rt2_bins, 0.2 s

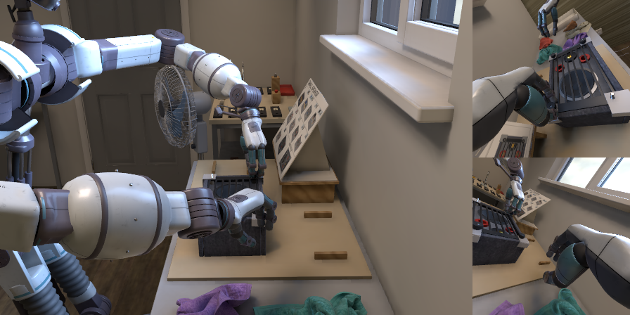R 631 -267 1036, 32 35 -88, 59 66 47, 36, tips 21 29 153, 34 86 155, 9 86 154. L 631 165 1006, 2 -3 -100, -32 95 -3, 13, tips 22 -41 152, 33 -75 154, 8 -74 154. Base. Camera 607 -1193 1588, -2 93 -37, 100 1 -3

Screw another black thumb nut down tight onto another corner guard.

0 128 128 128 128 128 128 177 128 128 128 128 128 128 128 128 128 129 128 129 128 127 77 255 127 129 128 128 128 128 128 128 128 128 128 128
